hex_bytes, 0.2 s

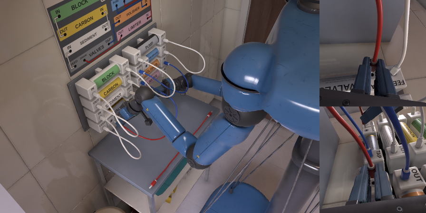R -86 918 1035, -88 -3 -48, 2 -100 3, 13. L -222 915 845, -56 82 12, -57 -28 -77, 13. Base. Camera 1831, -3 70 72, 100 5 0

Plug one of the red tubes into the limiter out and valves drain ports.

7937C083680081C800FFF79C841839800800800FFF800800800
